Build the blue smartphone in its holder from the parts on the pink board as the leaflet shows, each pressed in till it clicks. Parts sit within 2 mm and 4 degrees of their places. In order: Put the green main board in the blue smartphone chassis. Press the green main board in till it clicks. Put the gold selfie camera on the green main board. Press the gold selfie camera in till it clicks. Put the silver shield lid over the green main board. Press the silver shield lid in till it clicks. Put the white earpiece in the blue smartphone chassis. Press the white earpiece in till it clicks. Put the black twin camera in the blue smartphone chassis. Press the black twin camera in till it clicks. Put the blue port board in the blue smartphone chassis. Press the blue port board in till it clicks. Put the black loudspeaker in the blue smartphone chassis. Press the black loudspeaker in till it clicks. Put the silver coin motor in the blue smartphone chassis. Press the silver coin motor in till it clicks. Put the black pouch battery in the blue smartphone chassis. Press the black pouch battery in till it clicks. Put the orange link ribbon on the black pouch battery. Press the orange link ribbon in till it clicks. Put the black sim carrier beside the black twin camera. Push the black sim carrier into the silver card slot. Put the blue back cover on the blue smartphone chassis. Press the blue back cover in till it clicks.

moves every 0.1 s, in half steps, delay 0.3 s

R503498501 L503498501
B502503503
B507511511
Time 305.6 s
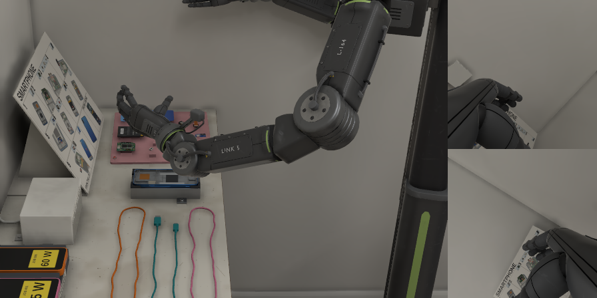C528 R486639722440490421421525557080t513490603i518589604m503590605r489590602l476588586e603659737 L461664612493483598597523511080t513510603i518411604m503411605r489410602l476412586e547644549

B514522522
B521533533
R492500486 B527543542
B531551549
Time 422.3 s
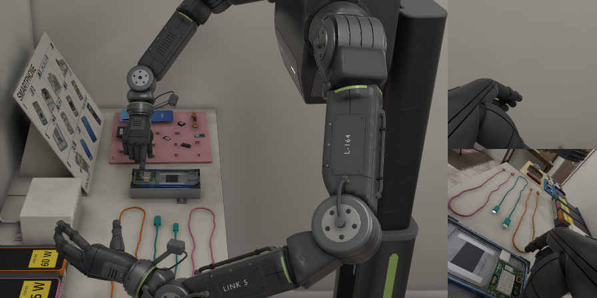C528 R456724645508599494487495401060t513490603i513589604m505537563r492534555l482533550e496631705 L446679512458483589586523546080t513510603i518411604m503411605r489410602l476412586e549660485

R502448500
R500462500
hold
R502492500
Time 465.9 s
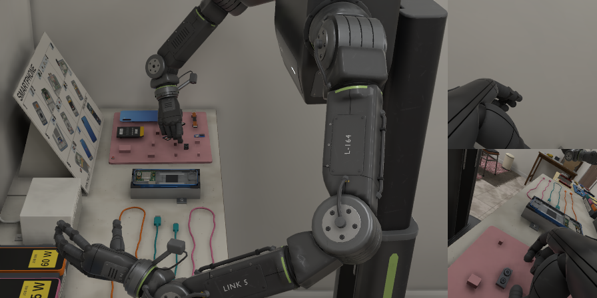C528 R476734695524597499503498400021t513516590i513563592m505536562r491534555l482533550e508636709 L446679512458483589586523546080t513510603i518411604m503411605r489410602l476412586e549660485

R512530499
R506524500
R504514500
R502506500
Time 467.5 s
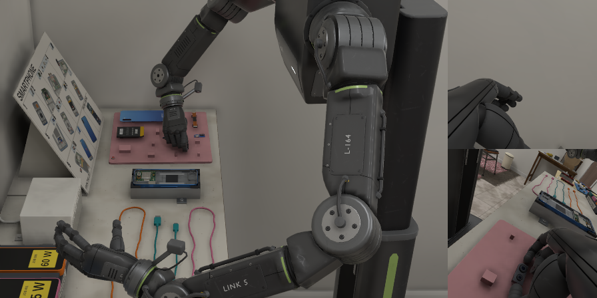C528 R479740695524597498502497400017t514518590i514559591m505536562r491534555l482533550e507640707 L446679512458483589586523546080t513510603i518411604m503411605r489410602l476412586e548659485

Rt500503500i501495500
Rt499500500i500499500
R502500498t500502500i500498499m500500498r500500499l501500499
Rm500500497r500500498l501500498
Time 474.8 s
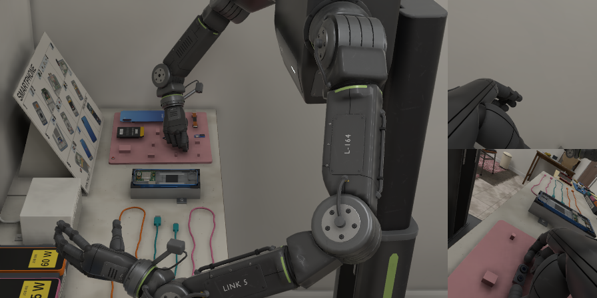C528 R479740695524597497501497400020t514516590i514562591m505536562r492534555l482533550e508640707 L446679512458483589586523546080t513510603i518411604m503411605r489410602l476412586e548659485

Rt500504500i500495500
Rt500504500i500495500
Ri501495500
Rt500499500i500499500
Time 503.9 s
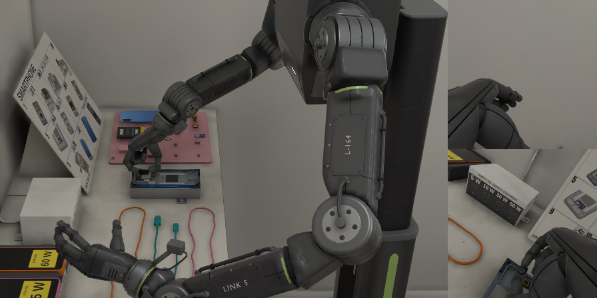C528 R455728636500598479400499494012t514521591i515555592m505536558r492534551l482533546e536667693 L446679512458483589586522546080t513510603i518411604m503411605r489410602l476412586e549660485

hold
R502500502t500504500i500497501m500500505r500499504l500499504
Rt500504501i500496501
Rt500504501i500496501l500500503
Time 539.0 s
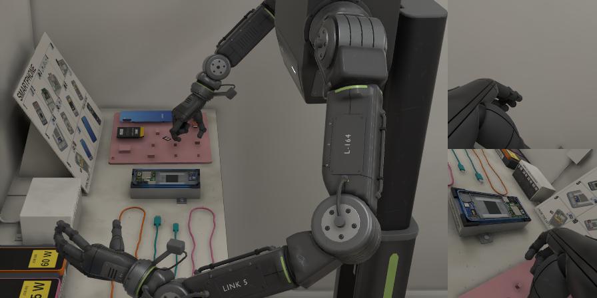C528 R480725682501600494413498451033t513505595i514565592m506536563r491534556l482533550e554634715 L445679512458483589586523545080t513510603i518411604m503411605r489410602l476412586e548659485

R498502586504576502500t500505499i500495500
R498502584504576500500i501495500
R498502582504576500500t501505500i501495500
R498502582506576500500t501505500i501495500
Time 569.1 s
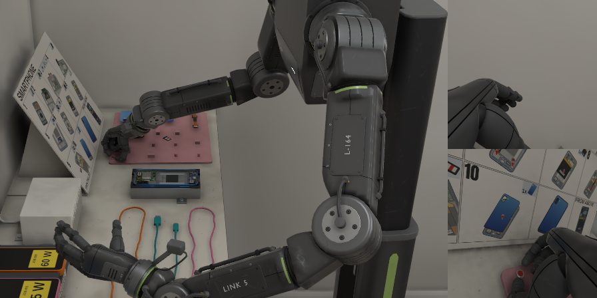C528 R432740677481597484426496568009t514524590i515555591m505537562r492534556l482533550e530677677 L446679512458483589586523546080t513510603i518411604m503411605r489410602l476412586e549660485

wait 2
Rt500500501
R502500500
R502500500500500502500t500505500i500495500
R502502500
R502502500i500495500
Rt500502500i501495500
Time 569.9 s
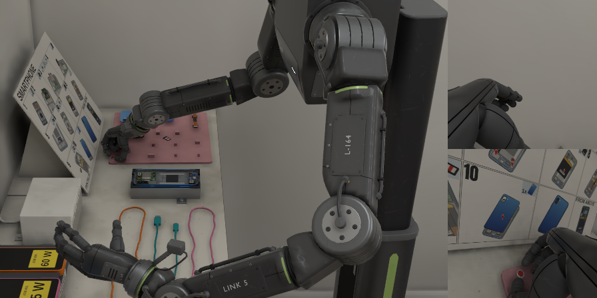C528 R432740677481597484426497568008t514525590i515554591m505537562r492534556l482533550e530677677 L446679512458483589586523546080t513510603i518411604m503411605r489410602l476412586e549660485

Ri501495500
Rt500501500i501495500
Rt500499500i500499499
Rt500501499i500498498m500500498r500500498l500500498
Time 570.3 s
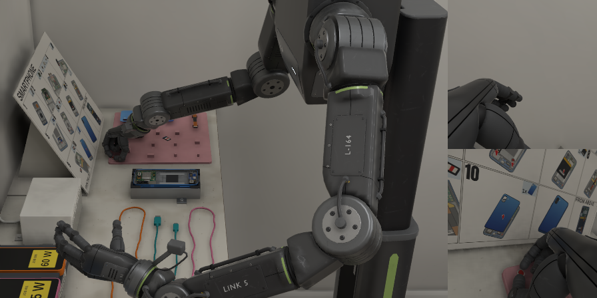C528 R432740677480597484426496568001t515528590i515548592m505537562r492534556l482533550e530677676 L446679512458483589586523546080t513510603i518411604m503411605r489410602l476412586e548660485

Rm500500497
Ri500497499r500500497
Rt500502500m500500497l501500498
Rr500501498
Rl500501498
hold
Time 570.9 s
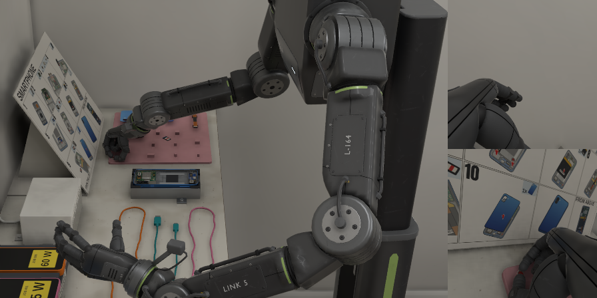C528 R432740677480597484426496568001t515528590i516546591m505537558r492534553l482533548e530677676 L446679512458483589586523546080t513510603i518411604m503411605r489410602l476412586e549660485

hold
R502490500
R504476500
R508456498
R518442493500498500500t500503499r500500499
R539436482500494500500
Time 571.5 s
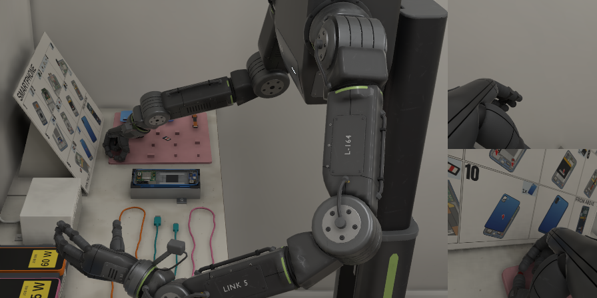C528 R432740677481597484426496568001t514528590i516546592m505537558r492535552l482534546e531677677 L446679512458483589586522546080t513510603i518411604m503411605r489410602l476412586e549660485

R565440467500490500500e564486531
R590452454500488500500e585484528
R610466445500486500500
R621480438500484500500
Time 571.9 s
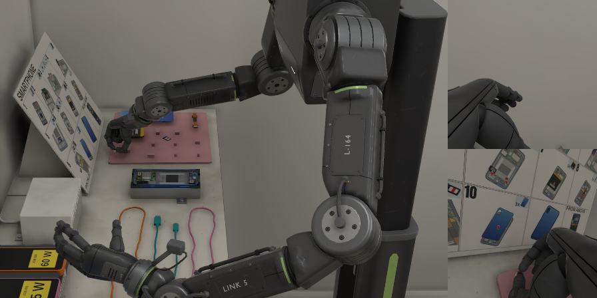C528 R436731676481597484425496567001t514528590i516546592m505537558r492535551l482534546e537675680 L445679512458483589586523546080t513510603i518411604m503411605r489410602l476412586e549660485

R627490436498482500500
R627496434498482500500
R623500436498482500500e604470495
R615500441500484500500e594468492
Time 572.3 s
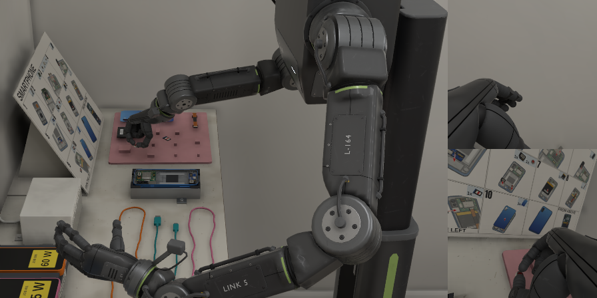C528 R455725665482597483420496559001t514528590i516546592m505537558r492534551l482534546e554673683 L446679512458483589586523546080t513510603i518411604m503411605r489410602l476412586e548660485

R606502447500486500500
R588508456500488500500
R570518465498490500500
R545526478
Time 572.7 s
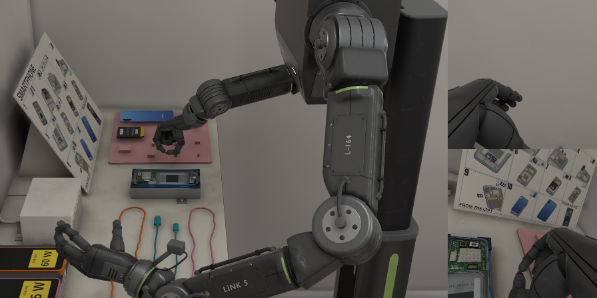C528 R474725656483597482415495552001t514528590i516546592m505537558r492534551l482534546e570668681 L446679512458483589586523546080t513510603i518411604m503411605r489410602l476412586e548660485

R525532487
R510524496
hold
hold
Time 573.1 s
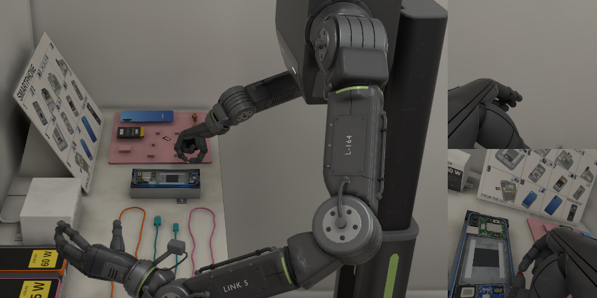C528 R483728651484597480413495548001t514528590i516546592m505537558r492534551l482534546e577665678 L446679512458483589586523546080t513510603i518411604m503411605r489410602l476412586e548660485

hold
hold
R500504502
R500508502
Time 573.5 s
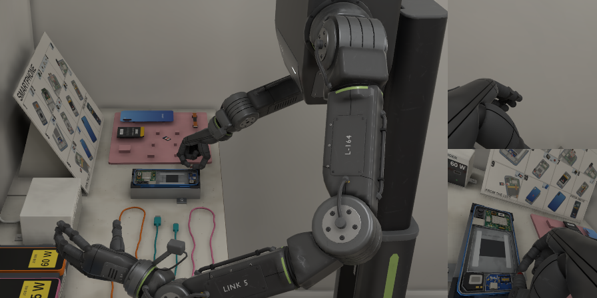C528 R483730651484597480412496548001t514528590i516546592m505537558r492534551l482534546e577666678 L446679512458483589586523546080t513510603i518411604m503411605r489410602l476412586e548660485

R500510502t501503499i500498500
R502510502
hold
R502504502t501504498i501497498
hold
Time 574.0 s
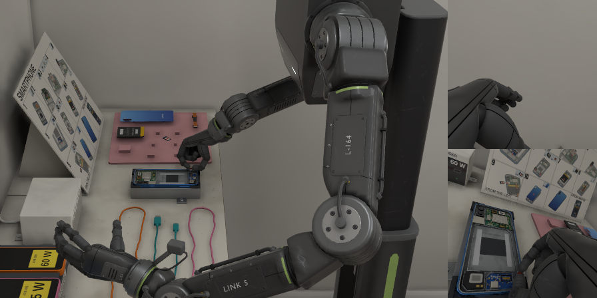C528 R483732651484597480412496548000t515529590i515546592m505537558r492534551l482534546e577666677 L446679512458483589586523546080t513510603i518411604m503411605r489410602l476412586e548660485

hold
hold
R502500500500502498500
R502502500
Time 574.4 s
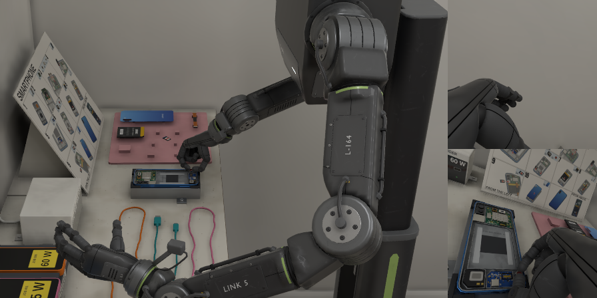C528 R483732651484597480412496548000t515529590i516547592m505537558r492534551l482534546e577666677 L446679512458483589586523546080t513510603i518411604m503411605r489410602l476412586e548660485

hold
Rt500503499i500497499
Rt500501500i500499500
Rt500499500i500501500
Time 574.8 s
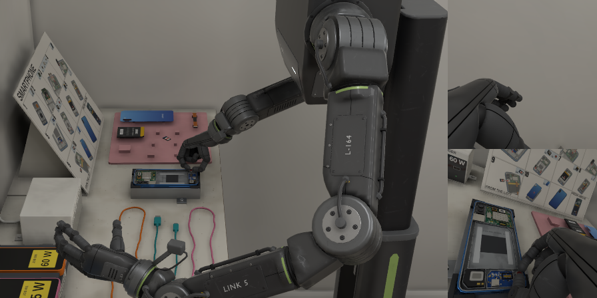C528 R484733651485597480413496549000t515529590i516547592m505537558r492534551l482534546e577666677 L446679512458483589586523546080t513510603i518411604m503411605r489410602l476412586e548660485

Rt500498500i500502500
Rt500497500i500503500
R500500500t500497500i500504501
Rt500497500i499504501
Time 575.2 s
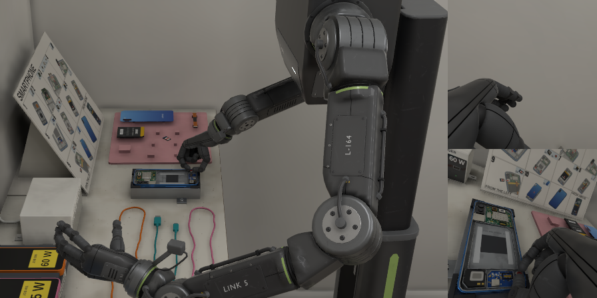C528 R484733651485597480413497549002t515527590i516547592m505537558r492534551l482534546e577666677 L446679512458483589586523546080t513510603i518411604m503411605r489410602l476412586e548660485

Rt500498500i499504501
Rt500499500
R500494502i500503501
R502488502
R502484502504500496500
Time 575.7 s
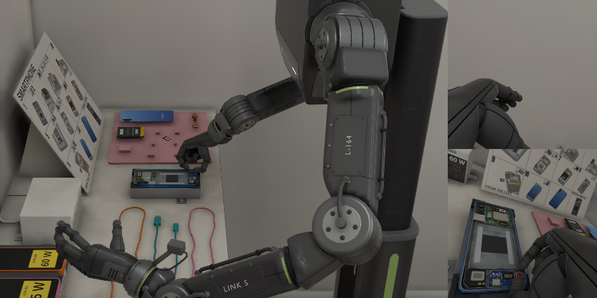C528 R484733651485597480413496549006t515525590i515551592m505537558r492534551l482534546e576667676 L446679512458483589586523546080t513510603i518411604m503411605r489410602l476412586e548660485

R504482502508500492500t500501500i500501499m500500502r500500502l500500501
R504482502513500487500m500500503
R504482500515500485500i499500499m500500504r500500503l500500501e482506505
R504484500515500485500t500501500l500500501e482508503
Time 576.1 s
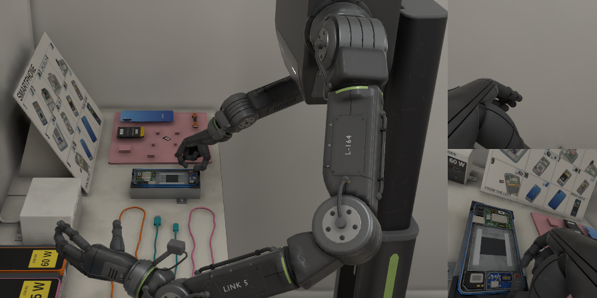C528 R484730651488598483413498549007t515525590i515553592m505537559r492534552l482534547e576666677 L446679512458483589586523546080t513510603i518411604m503411605r489410602l476412586e548660485

R506486500513500487500r500500502l500500501e484508503
R504490502510500492500l500500501
Rr500499501l501499502
Ri500499500l501499502
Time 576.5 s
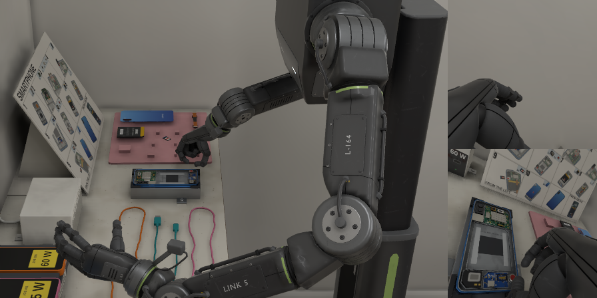C528 R485728651495599491413500549006t515526590i515554592m505536562r492534554l482534548e574667678 L446679512458483589586523546080t513510603i518411604m503411605r489410602l476412586e548660485

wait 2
Rt503501501i500502501m500500501
Rt520511502i498517507m500500512r500499504l500500501
Rt535526496i501544505m498524539r498507528l500499511
Rt535539484i506557492m498568537r495542545l494518534
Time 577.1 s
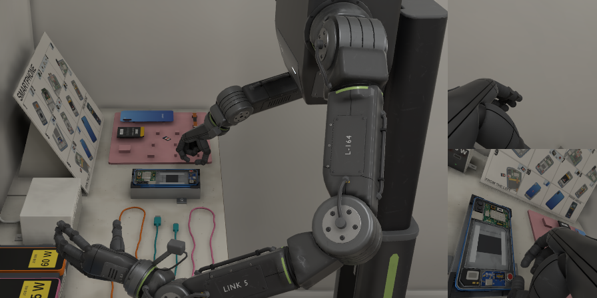C528 R485727651496600492413501549006t515526590i515553592m505536562r492533555l482533550e573668678 L446679512458483589586523546080t513510603i518411604m503411605r489410602l476412586e548660485

Rt518545474i508543486m499585511r491579526l485554531
Rt499538473i507523485m501563487r494578497l481568507
Rt490523484i504509491r500546481l489549488
Rt494509493i501501499m500506495l498519488
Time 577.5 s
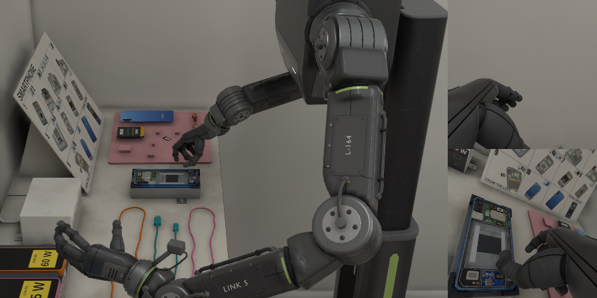C528 R485727651496600492413501549028t558564578i519611590m503598605r485574602l477552585e573668678 L446679512458483589586523546080t513510603i518411604m503411605r489410602l476412586e548660485

Rt497496504i495482515m499482511r502497503l501503497
Rt495482510i491454525m499442512r502463517l502487508
Rt486470511i494432518m501420484r505426502l509451510
Rt476463502i498442506m502438461r505427469l514436485
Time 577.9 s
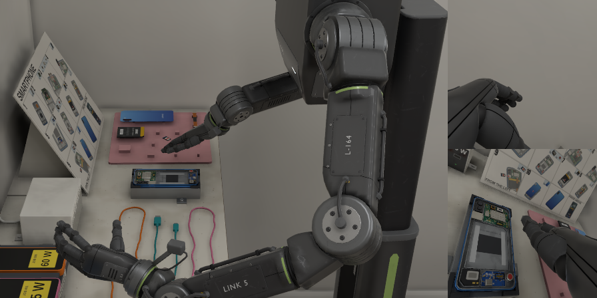C528 R485727651496600492413501549022t550586562i522618584m504623591r485619584l466600575e573668678 L446679512458483589586523546080t513510603i518411604m503411605r489410602l476412586e548660485

Rt477470496m502473463r503457455l512453466
Rt484480494i500489498
Rm501499494
Rt496498498i500497499m500500498l500500496
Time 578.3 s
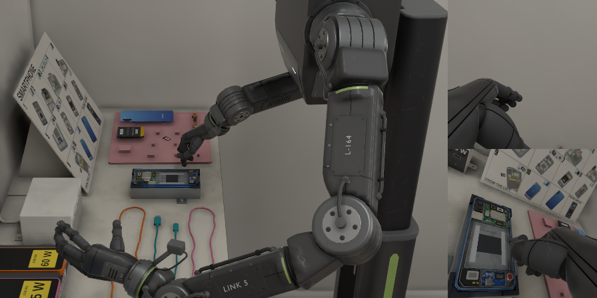C528 R485727651496600492413501549000t527547572i514545606m505537568r491535566l479534565e573668678 L446679512458483589586523546080t513510603i518411604m503411605r489410602l476412586e548660485

R502502500t498499499i500497499
R502506500l500500499
R502512500t499499500
R502516502500500502500
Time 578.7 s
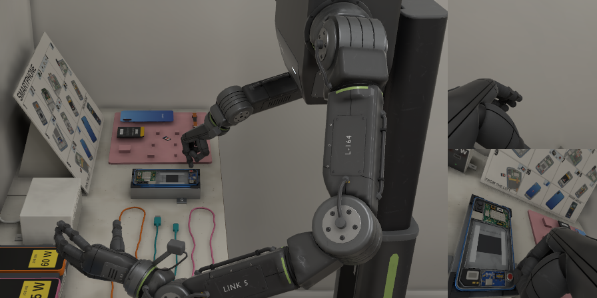C528 R485727651496600492413501549000t519538568i514541605m505537563r491534556l481533551e573668678 L446679512458483589586523546080t513510603i518411604m503411605r489410602l476412586e548660485

R502518502
R502520502
R502520500
R502522500
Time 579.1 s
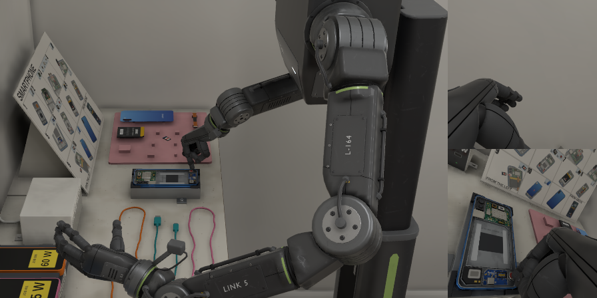C528 R485729651496600492413500549000t518537568i515539604m505537563r491534556l481533550e573668677 L446679512458483589586523546080t513510603i518411604m503411605r489410602l476412586e548660485

Ri500502501
hold
R504514500
R504500500
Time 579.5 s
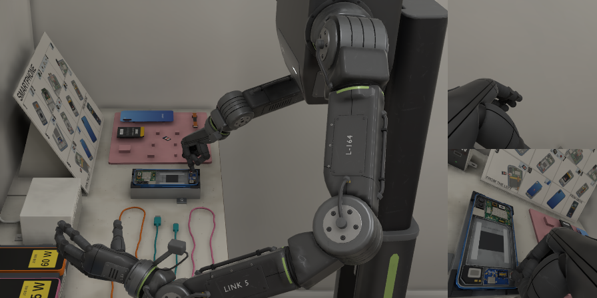C528 R485730651494600493413499549000t518537568i515537604m505537563r491534556l481533550e573668676 L446679512458483589586523546080t513510603i518411604m503411605r489410602l476412586e548660485

R504488500i499504501
R502480500i499504501
R502476500
R502482500i500499500
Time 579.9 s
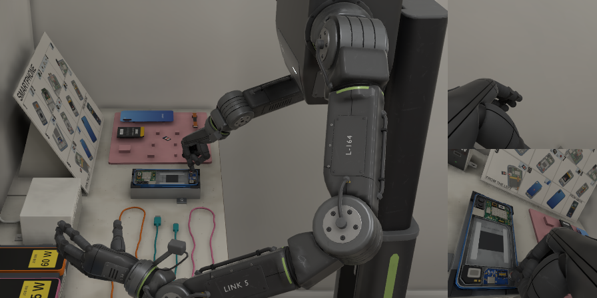C528 R485729651495600492413500549000t518537568i515540604m505537563r491534556l481533550e574668677 L446679512458483589586523546080t513510603i518411604m503411605r489410602l476412586e548660485

Ri500499500
hold
hold
hold
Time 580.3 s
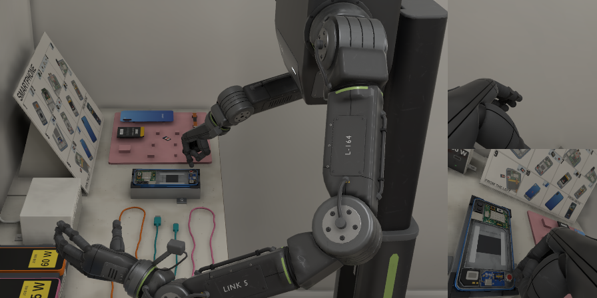C528 R485727651496600493413500549000t518537568i514541605m505537563r491534556l481533550e574668677 L446679512458483589586523546080t513510603i518411604m503411605r489410602l476412586e548660485

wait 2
Rt500500507i499507502
Rt498493524i498523503
Rt496472535i498538501l501500500
Rt496457527i500539497
Rt497462511i500528495
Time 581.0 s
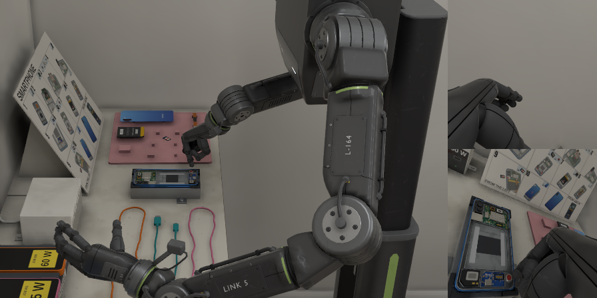C528 R485727651496600493413500549000t517537577i513549607m505537563r491534556l481533550e574668677 L446679512458483589586523546080t513510603i518411604m503411605r489410602l476412586e548660485

Rt499477499
hold
Rt500496499
hold
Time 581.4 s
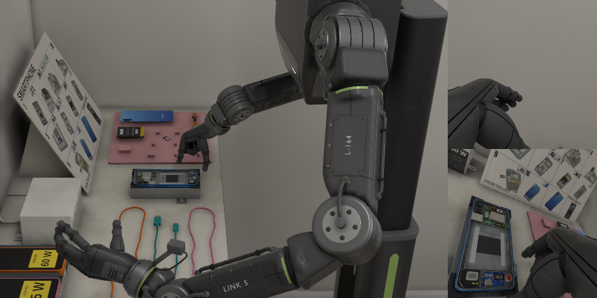C528 R485727651496600493413500549051t513496605i513583606m505537563r491534556l482533550e574668677 L446679512458483589586523546080t513510603i518411604m503411605r489410602l476412586e548660485

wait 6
R493494512500504500500t500504501i500499500
R483490527498512500500t500507502i500498501
R466490548496522502500t500510502i500496501m500500498r500500498l501500498
R453494566496530502500t500503501i500499500m500500499r501500500l501500500e470514503
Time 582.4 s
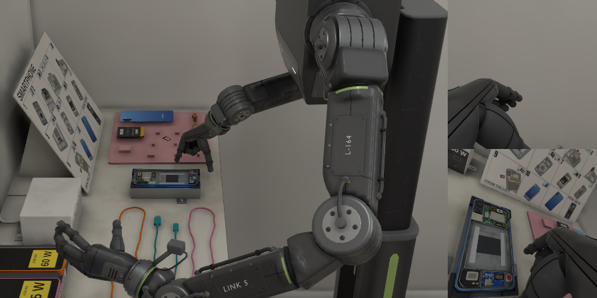C528 R485726651496600493413500549057t513490603i513584605m505537563r491534556l482533550e574668677 L446679512458483589586523546080t513510603i518411604m503411605r489410602l476412586e548660485

R440498587496540504500t500505501i500498501m500500499r500500499l500500499e458520500
R429498601494548504500t500499499i500501499m500500501r500500501l500500501e446526497
R419500616494554506500t500501500i500499500e436530491
R412500622494558508500t500502500i500499500m500500499r500500499l500500499e421534488
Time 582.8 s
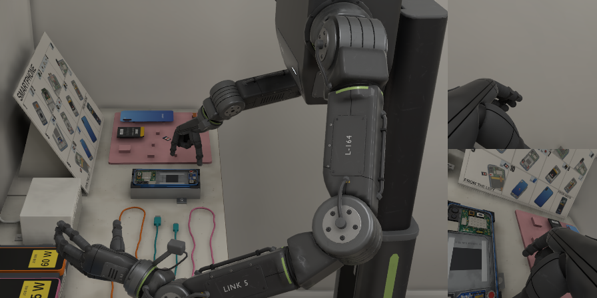C528 R476725662493599491423500564048t513499605i513581606m505537561r492534555l482533549e570670677 L446679512458483589586523546080t513510603i518411604m503411605r489410602l476412586e548660485

R408500628496560508500m500500497r500500497l501500498e409534488
R408498628496562508500i500502499e399530487
R412498624496560508500m500500497r500500498l501501498e395524489
R417498618498556510500i500503499r500501498e393516491
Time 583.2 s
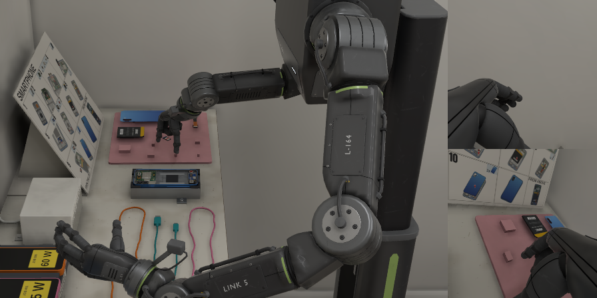C528 R462726682486599491447501585043t513500605i513576607m505537560r492534553l482533548e558675676 L446679512457483589586522546080t513510603i518411604m503411605r489410602l476412586e548660485

R425498606500550510500i500503499l500501499e398508493
R434498593500546508500l500500499e404502495
R446502577500538506500
R457510562500530504500
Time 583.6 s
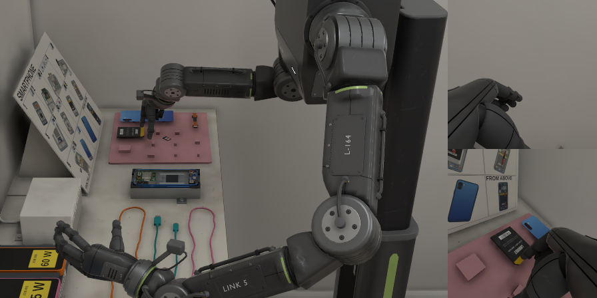C528 R449726699480598493472501596042t513501605i513575607m505537558r492534552l482534547e541678675 L445679512457483589586522546080t513510603i518411604m503411605r489410602l476412586e548660485

R474520539502520504500
R487526521
R496520508
R500512502
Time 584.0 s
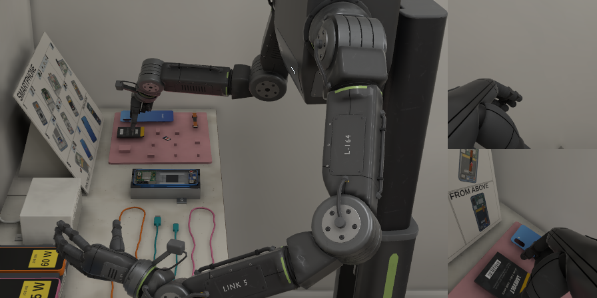C528 R441727710476597497491501600042t513501605i513575607m505537558r492534551l482534546e529678674 L445679512457483589586522546080t513510603i518411604m503411605r489410602l476412586e549660485

hold
hold
hold
R504512500498500500500
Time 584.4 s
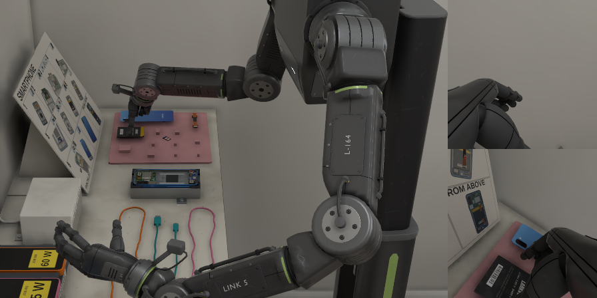C528 R440730710476597498492500600042t513501605i513575607m505537558r492534551l482534546e527678673 L446679512458483589586523546080t513510603i518411604m503411605r489410602l476412586e549659485

R506524498498502500500
R508532498
R506530498
R504520500
R502510500
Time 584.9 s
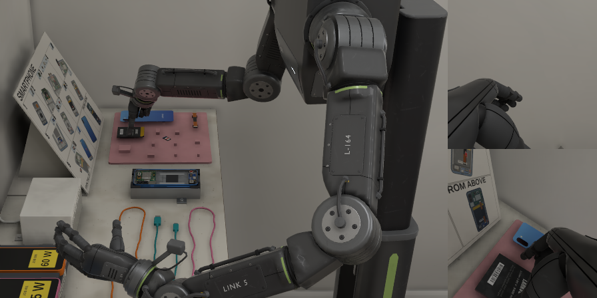C528 R441732710476597498493501600042t513501605i513575607m505537558r492534551l482534546e527678672 L446679512458483589586523546080t513510603i518411604m503411605r489410602l476412586e549660485

hold
hold
hold
Rt500502499i500505498m500500505r500499504l500499504
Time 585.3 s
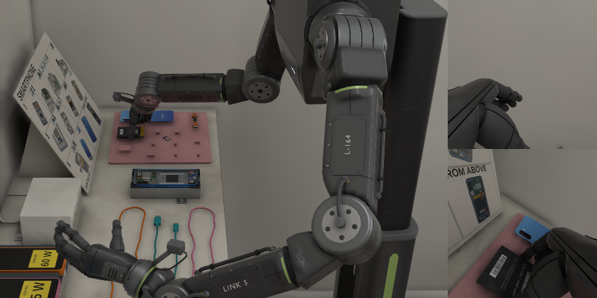C528 R441736710476597498493501600042t513501605i513575607m505537558r492534551l482534546e527678672 L446679512458483589586523546080t513510603i518411604m503411605r489410602l476412586e549660485

Ri500505498
Rt500502499i500505498
Rt500504500i500504498
Rt500505500i500504498
Rt500505500i500504498
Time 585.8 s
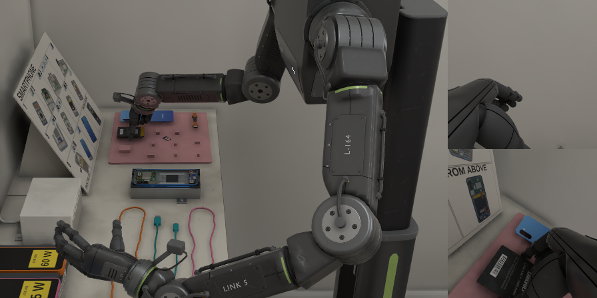C528 R441736710476597498493501600040t513504604i513577607m505537563r492533555l482532550e527678672 L446679512458483589586523546080t513510603i518411604m503411605r489410602l476412586e549660485

Rt500504500i500508498
Rt500501500i500506498
Rt500505500i500499500m500500498r500501499l500500499
Rt500507500i500495501m500500497r500500497l501500498
Rt500499500i500506498m500500501r500500501l501500500
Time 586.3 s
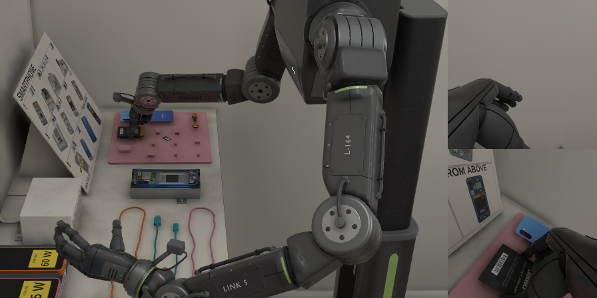C528 R441736710476597498493501600037t513508604i513580606m505537563r492533555l482533550e527678672 L446679512458483589586523546080t513510603i518411604m503411605r489410602l476412586e549660485

R502496500t500503500i500503499m500500501r500500501
R502486500t500507499i500498500m500500498r500501499l500501499
R502474500t500507500r500500497l500500498
R504460496500492500500t500507500
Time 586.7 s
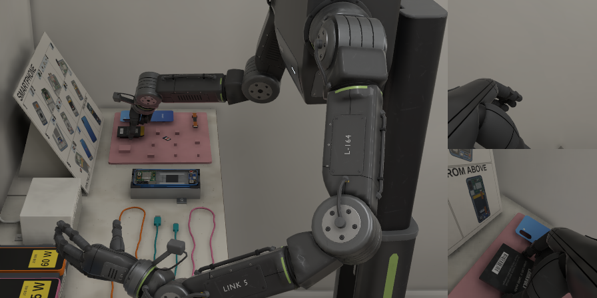C528 R441736710476597498493501600036t513509604i513580607m505537562r492534555l483532550e527678672 L446679512458483589586523546080t513510603i518411604m503411605r489410602l476412586e549660485

R506454490500484500500m500500497r500500498l500500498
R511456481500474498500r500500498
R515466475500464498500m500500497r500500498l501501498e543492530
R517476469500456496500e548488536
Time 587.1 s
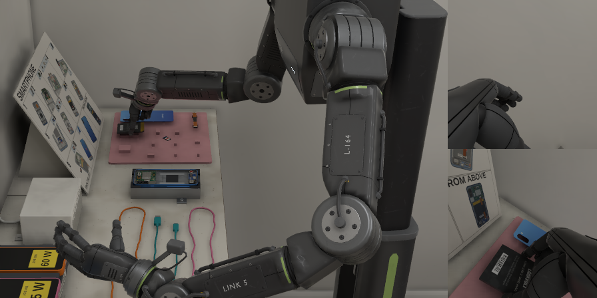C528 R441730709476597497488501599034t513511605i513578607m505537558r492534552l482533547e529678673 L445679512458483589586523546080t513510603i518411604m503411605r489410602l476412586e549660485

R518484465500450498500e550486540
R518490463502448498500m500501498r500501498l500501499e548482540
R520494461502446498500
R520498461502446496500
